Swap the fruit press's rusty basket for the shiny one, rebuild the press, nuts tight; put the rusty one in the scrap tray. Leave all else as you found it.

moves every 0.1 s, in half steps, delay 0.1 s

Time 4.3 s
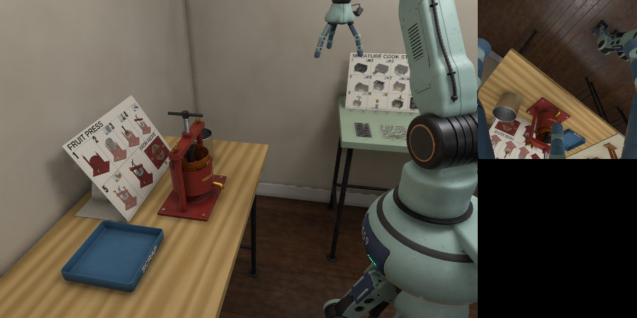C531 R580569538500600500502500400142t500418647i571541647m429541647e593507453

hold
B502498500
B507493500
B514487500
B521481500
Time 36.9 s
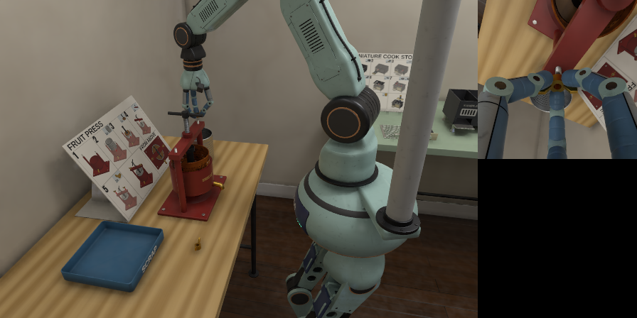C531 R462608507500600500402500520013t500486645i513507646m486507646e525505463

R527498545500504500500
R536522559500506500500
R542542569501508498500
R542562569501510498500
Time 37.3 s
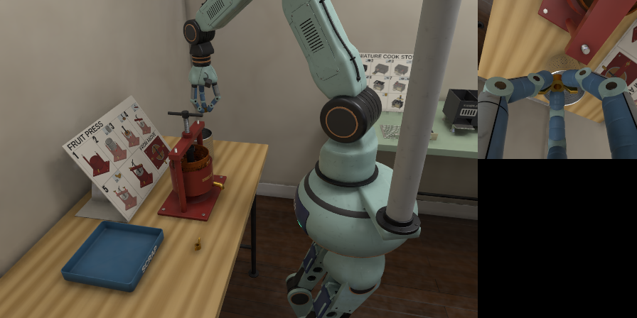C531 R470612519500600500403500525013t500486645i513507646m486507646e525506470

R538572563502510501500
R539578561502508501500
R539578561500508500500
R538578560500510500500
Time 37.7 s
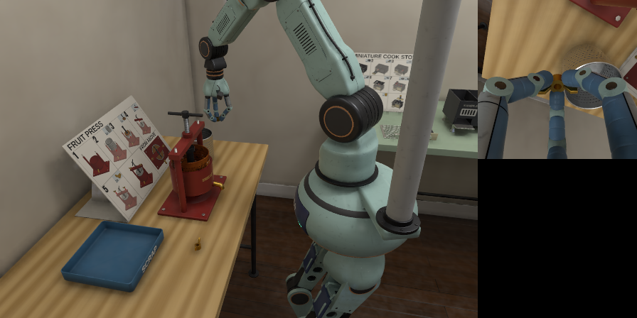C531 R479629533500600499405500531013t500486645i513507646m486507646e523513482

R538578560503510499500
R539580561503508499500t500506498m511494494
R538578560502508501500
R538578560502510501500
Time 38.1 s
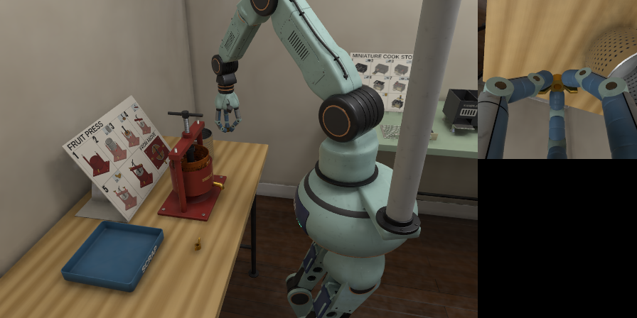C531 R486644545500600499407500537013t500486646i513507646m487507646e521521491

R538578560502510501500
R536578559503508499500
R534576554501508498500
R526566540500508500500
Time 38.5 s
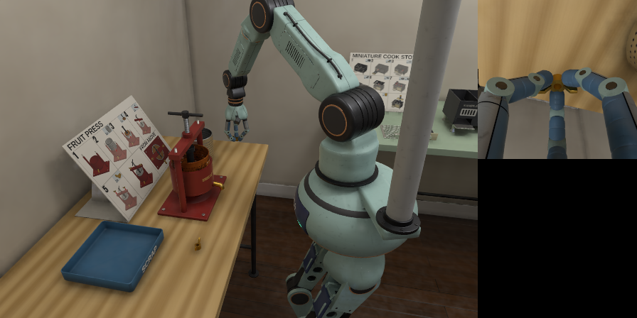C531 R494662558500600500410501543013t500486646i513507646m487507646e522534505

R515554522
R507542508502502501500
R501530503
R499514502
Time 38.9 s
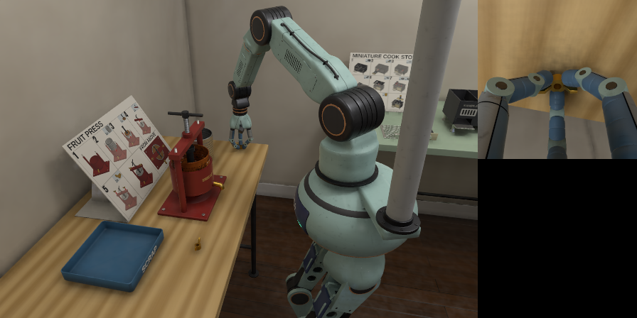C531 R497673562500600499411500546013t500486646i513507646m487507646e522545512

hold
R501504498
Ri490498496
Rt500504498i492498497m508496496
Rt500501499i497499499m503498499
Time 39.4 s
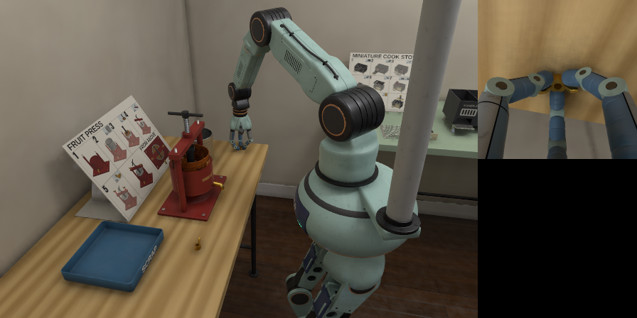C531 R497674563500600500411500546013t500486646i513507646m487507646e522546512

Rt500499500i501500500m499500500
Rt500497500i503502500m497501500
Rt500495500i505503500m495503500
Rt500492501i506505501m494504501
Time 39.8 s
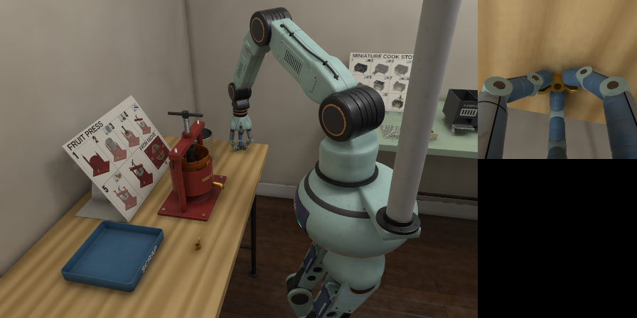C531 R497674562500600500411500546017t500484645i515507645m485508645e522546512

Rt500491501i507505501m493504501
Rt500491502i506505502m493504502
R500500500i506505501m494504501
R498480499t500495501
